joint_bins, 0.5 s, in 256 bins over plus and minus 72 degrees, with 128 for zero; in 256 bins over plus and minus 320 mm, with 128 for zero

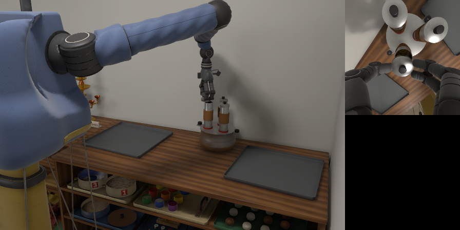R joints 109 40 -123 82 -71 16 -89, 882 -395 293, 1 0 -100, -77 -64 0, 44, tips 0 -35 160, 15 31 160, -15 31 160. Torso joints 821. Base. Camera -838 -1066 823, 84 43 -32, 46 -89 -1

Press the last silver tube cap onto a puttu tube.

127 126 127 123 127 131 124 49 128 128 128 128 128 128 128 128 128 128 128 128 128
